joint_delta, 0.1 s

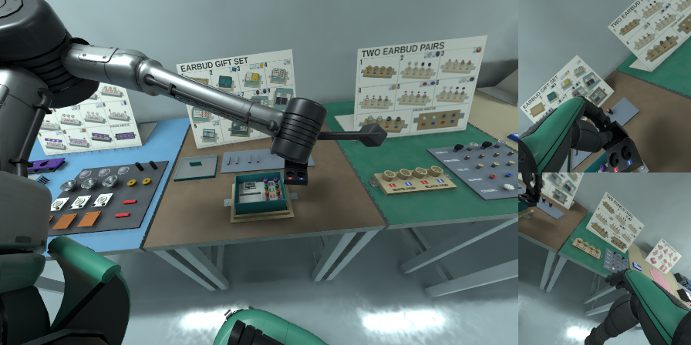R joints 92 135 -56 132 120 -68 -10, 302 -421 235, 0 0 -100, 98 21 0, 96, tips 15 -12 123, 21 106 124, 4 106 125, -13 107 122, -28 104 102. L joints 129 36 -114 128 54 -85 109, 503 85 132, 23 6 -97, -94 -24 -23, 0, tips 15 -40 124, 24 -53 125, 6 -54 125, -10 -42 56, -22 -42 51. Torso joints 178. Base. Camera 171 33 422, 62 30 -72, 36 -93 -8

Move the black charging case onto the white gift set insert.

R500500499499500501499500t500500500i500500500m500500500r500500500l500500500 L500498500499501500500500t501490497i498505498m500504497r500500500l500500500 B478511558
